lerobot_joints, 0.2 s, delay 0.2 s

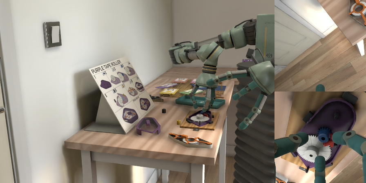R joints 69 40 -83 143 -159 122 101, 351 -144 53, 20 4 -98, -71 70 -12, 41, tips 0 -29 146, 25 15 147, -25 14 146. L joints 31 58 -9 121 -126 89 -126, 505 280 203, 57 -52 -64, -72 -69 -8, 142, tips 0 82 147, 71 -41 147, -71 -41 147. Torso joints 331. Base. Camera 1013 1015 441, -30 -93 -23, -95 31 -4
{"right_j1.pos": 69.3, "right_j2.pos": 40.2, "right_j3.pos": -83.1, "right_j4.pos": 142.5, "right_j5.pos": -158.8, "right_j6.pos": 121.6, "right_j7.pos": 100.8, "right_grip.pos": 29, "right_thumb_x.pos": 0.0, "right_thumb_y.pos": -28.5, "right_thumb_z.pos": 146.1, "right_index_x.pos": 25.0, "right_index_y.pos": 14.6, "right_index_z.pos": 146.6, "right_middle_x.pos": -25.0, "right_middle_y.pos": 13.9, "right_middle_z.pos": 146.2, "left_j1.pos": 31.3, "left_j2.pos": 57.8, "left_j3.pos": -9.0, "left_j4.pos": 121.2, "left_j5.pos": -126.4, "left_j6.pos": 89.4, "left_j7.pos": -125.9, "left_grip.pos": 100, "left_thumb_x.pos": 0.0, "left_thumb_y.pos": 82.0, "left_thumb_z.pos": 146.6, "left_index_x.pos": 71.1, "left_index_y.pos": -41.0, "left_index_z.pos": 146.5, "left_middle_x.pos": -71.1, "left_middle_y.pos": -41.1, "left_middle_z.pos": 146.5, "t1.pos": 330.8, "forward.pos": 0.0, "left.pos": 0.0, "turn_left.pos": 0.0}

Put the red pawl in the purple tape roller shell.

{"right_j1.pos": 68.8, "right_j2.pos": 40.3, "right_j3.pos": -85.2, "right_j4.pos": 141.5, "right_j5.pos": -159.3, "right_j6.pos": 119.6, "right_j7.pos": 101.5, "right_grip.pos": 29, "right_thumb_x.pos": 0.0, "right_thumb_y.pos": -28.6, "right_thumb_z.pos": 146.1, "right_index_x.pos": 25.1, "right_index_y.pos": 14.5, "right_index_z.pos": 146.5, "right_middle_x.pos": -25.1, "right_middle_y.pos": 13.9, "right_middle_z.pos": 146.1, "left_j1.pos": 31.1, "left_j2.pos": 57.7, "left_j3.pos": -9.0, "left_j4.pos": 121.2, "left_j5.pos": -126.4, "left_j6.pos": 89.3, "left_j7.pos": -125.9, "left_grip.pos": 100, "left_thumb_x.pos": 0.0, "left_thumb_y.pos": 82.0, "left_thumb_z.pos": 146.6, "left_index_x.pos": 71.1, "left_index_y.pos": -41.1, "left_index_z.pos": 146.5, "left_middle_x.pos": -71.1, "left_middle_y.pos": -41.1, "left_middle_z.pos": 146.5, "t1.pos": 331.8, "forward.pos": 0.1, "left.pos": 0.1, "turn_left.pos": 0.0}
